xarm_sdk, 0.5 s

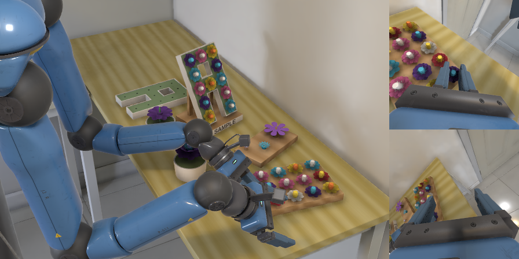R 569 -229 129, 74 18 -65, -11 -92 -38, 94. L 564 -62 53, 60 -53 -60, -67 -74 0, 25. Base. Camera 252 -1011 922, 13 82 -55, 98 -17 -2
right.set_servo_cartesian([568.6, -229.2, 129.4, -149.8, -41.0, -27.9])
right.set_gripper_position(850)
left.set_servo_cartesian([564.4, -61.8, 53.2, 180.0, -53.0, -41.8])
left.set_gripper_position(227)
base.move(0.0, 0.0, 0.0)

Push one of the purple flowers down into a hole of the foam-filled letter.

right.set_servo_cartesian([568.7, -229.2, 129.6, -149.8, -41.0, -27.9])
left.set_servo_cartesian([563.8, -62.4, 53.4, 180.0, -53.1, -41.8])
left.set_gripper_position(82)
base.move(0.2, 0.0, 0.0)
